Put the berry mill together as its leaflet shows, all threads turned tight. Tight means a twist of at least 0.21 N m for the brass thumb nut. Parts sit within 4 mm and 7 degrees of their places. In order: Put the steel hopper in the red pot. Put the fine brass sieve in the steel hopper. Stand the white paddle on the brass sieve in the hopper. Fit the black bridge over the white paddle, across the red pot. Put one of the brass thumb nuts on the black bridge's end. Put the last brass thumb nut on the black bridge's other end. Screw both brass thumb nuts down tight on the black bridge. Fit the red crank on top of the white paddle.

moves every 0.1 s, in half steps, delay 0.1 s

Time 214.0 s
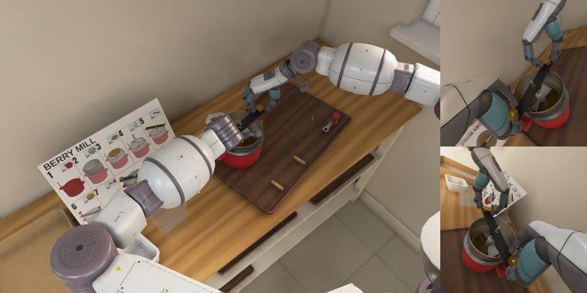C554 R527735466495600500400495499031t522533653i534584654m509583654e654677415 L492738427499600504525504403034t521469653i534415654m509415655e429670308

R500498500498480499500
hold
hold
hold
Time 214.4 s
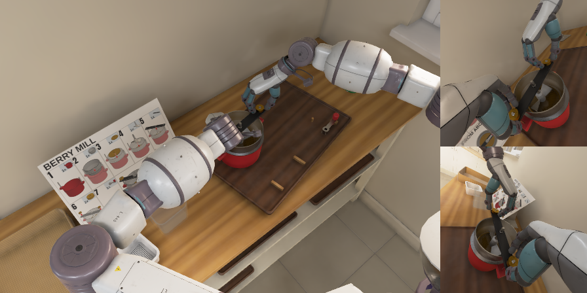C554 R527735466495600499401495490032t522532653i534584654m509584655e652678415 L492738427499600504525504403034t521469653i534415654m509415655e429670308

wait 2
R500502500t500502501i500499501m500497500
R500504500t500504501i500497501m500495500
Rt500505500i500496500m500494500
R502502501503502499500t500506500i500494500m500494500
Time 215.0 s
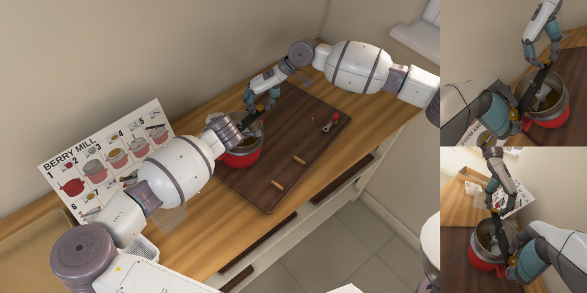C554 R527736466495600499401495490028t522534654i534583655m509581655e651678415 L492738427499600504525504403034t521469653i534415654m509415655e429670308

R502500501503506499500t500501499i500494499m500500499
R500500500500510500500i500494500m500500499
R500502500499516502500t500507498i500497499m500495498
R502500501500522500500t501518496i499494498m500490497
